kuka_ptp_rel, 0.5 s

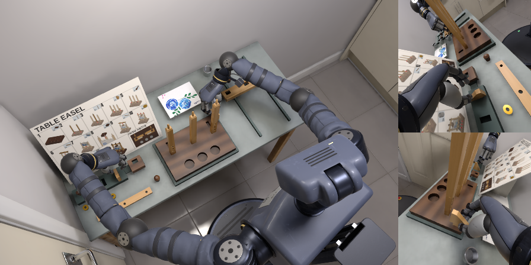R joints 47 28 -39 71 87 -90 -46, 532 -149 97, -33 7 -94, 21 98 0, 7, tips 15 36 124, 24 57 125, 7 57 125, -10 42 56, -22 41 51. L joints 60 32 -43 44 89 -95 -93, 602 294 97, -4 0 -100, 12 99 -1, 26, tips 15 -26 124, 24 -67 126, 6 -67 125, -10 -40 66, -21 -39 59. Torso joints 674. Base. Camera 105 339 1405, 28 -27 -92, -67 -74 1

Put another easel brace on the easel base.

R: GRIP(0.0)
L: PTP_REL {A1 1.08, A2 -1.16, A3 -0.96, A4 -4.30, A5 -0.99, A6 -0.97, A7 -7.68}
